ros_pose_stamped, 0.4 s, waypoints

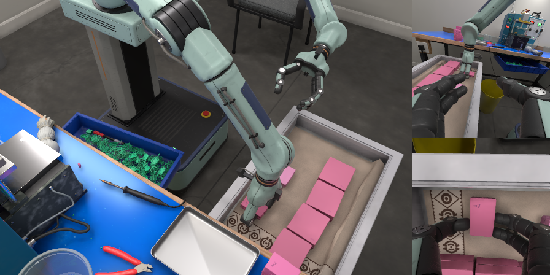R 697 -365 578, 0 -2 -100, 8 100 -2, 39, tips 0 -31 158, 15 31 160, -15 30 160. L 624 -57 770, -3 -97 -25, -97 -3 24, 63, tips 0 44 177, 15 -42 178, -15 -42 178. Camera 839 -847 1495, -36 53 -77, 83 56 0
right_pose: {position: {x: 0.6968, y: -0.3646, z: 0.5784}, orientation: {x: -0.041, y: -0.999, z: 0.010, w: 0.002}}
right_gripper: {position: 0.0388}
right_thumb: {thumb_x: 0.0000, thumb_y: -0.0308, thumb_z: 0.1585}
right_index: {index_x: 0.0152, index_y: 0.0306, index_z: 0.1599}
right_middle: {middle_x: -0.0152, middle_y: 0.0304, middle_z: 0.1598}
left_pose: {position: {x: 0.6239, y: -0.0567, z: 0.7704}, orientation: {x: 0.617, y: -0.497, z: 0.368, w: 0.487}}
left_gripper: {position: 0.0630}
left_thumb: {thumb_x: 0.0000, thumb_y: 0.0436, thumb_z: 0.1765}
left_index: {index_x: 0.0152, index_y: -0.0419, index_z: 0.1783}
left_middle: {middle_x: -0.0152, middle_y: -0.0420, middle_z: 0.1783}

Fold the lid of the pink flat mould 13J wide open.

right_pose: {position: {x: 0.6911, y: -0.3615, z: 0.6465}, orientation: {x: -0.142, y: -0.990, z: -0.001, w: 0.000}}
right_gripper: {position: 0.0241}
right_thumb: {thumb_x: 0.0000, thumb_y: -0.0218, thumb_z: 0.1550}
right_index: {index_x: 0.0152, index_y: 0.0237, index_z: 0.1580}
right_middle: {middle_x: -0.0152, middle_y: 0.0235, middle_z: 0.1580}
left_pose: {position: {x: 0.6238, y: -0.0565, z: 0.7707}, orientation: {x: 0.617, y: -0.497, z: 0.368, w: 0.487}}
left_gripper: {position: 0.0631}
left_thumb: {thumb_x: 0.0000, thumb_y: 0.0433, thumb_z: 0.1767}
left_index: {index_x: 0.0152, index_y: -0.0419, index_z: 0.1784}
left_middle: {middle_x: -0.0152, middle_y: -0.0419, middle_z: 0.1784}
